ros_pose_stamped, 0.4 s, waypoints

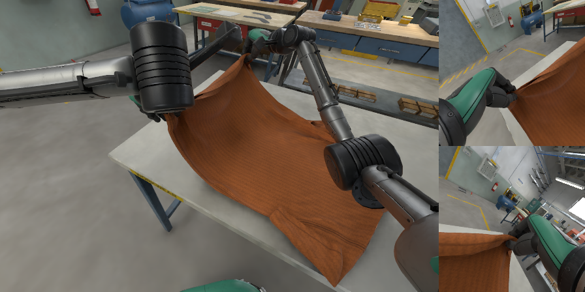R 795 -245 199, 51 16 -85, 82 23 53, 0, tips 16 39 124, 22 52 126, 3 48 125, -13 47 121, -27 49 109. L 497 11 203, 34 -17 -93, -83 -52 -21, 0, tips 14 -43 124, 22 -51 126, 3 -48 126, -12 -47 121, -28 -49 110. Base. Head -11 36. Camera 173 -14 430, 66 -16 -74, -19 -98 4
right_pose: {position: {x: 0.7953, y: -0.2454, z: 0.1987}, orientation: {x: 0.580, y: 0.767, z: 0.223, w: 0.161}}
right_gripper: {position: 0.0000}
right_thumb: {thumb_x: 0.0157, thumb_y: 0.0394, thumb_z: 0.1240}
right_index: {index_x: 0.0218, index_y: 0.0522, index_z: 0.1262}
right_middle: {middle_x: 0.0032, middle_y: 0.0481, middle_z: 0.1253}
right_ring: {ring_x: -0.0127, ring_y: 0.0468, ring_z: 0.1212}
right_little: {little_x: -0.0273, little_y: 0.0491, little_z: 0.1092}
left_pose: {position: {x: 0.4971, y: 0.0113, z: 0.2027}, orientation: {x: -0.851, y: 0.489, z: -0.192, w: 0.010}}
left_gripper: {position: 0.0000}
left_thumb: {thumb_x: 0.0144, thumb_y: -0.0429, thumb_z: 0.1239}
left_index: {index_x: 0.0222, index_y: -0.0512, index_z: 0.1260}
left_middle: {middle_x: 0.0031, middle_y: -0.0480, middle_z: 0.1260}
left_ring: {ring_x: -0.0124, ring_y: -0.0472, ring_z: 0.1213}
left_little: {little_x: -0.0279, little_y: -0.0485, little_z: 0.1095}
base: {forward: 0.0000, left: 0.0000, turn_left: 0.000}
head: {pan: -0.200, tilt: 0.630}

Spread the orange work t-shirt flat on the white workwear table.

right_pose: {position: {x: 0.7934, y: -0.2478, z: 0.2000}, orientation: {x: 0.579, y: 0.766, z: 0.225, w: 0.162}}
right_thumb: {thumb_x: 0.0218, thumb_y: 0.0818, thumb_z: 0.0971}
right_index: {index_x: 0.0179, index_y: 0.0236, index_z: 0.1111}
right_middle: {middle_x: 0.0056, middle_y: 0.0351, middle_z: 0.1176}
right_ring: {ring_x: -0.0127, ring_y: 0.0472, ring_z: 0.1216}
right_little: {little_x: -0.0273, little_y: 0.0499, little_z: 0.1092}
left_pose: {position: {x: 0.4950, y: 0.0089, z: 0.2039}, orientation: {x: -0.850, y: 0.490, z: -0.192, w: 0.012}}
left_thumb: {thumb_x: 0.0214, thumb_y: -0.0854, thumb_z: 0.0963}
left_index: {index_x: 0.0177, index_y: -0.0240, index_z: 0.1117}
left_middle: {middle_x: 0.0057, middle_y: -0.0336, middle_z: 0.1173}
base: {forward: 0.0074, left: 0.0083, turn_left: 0.001}
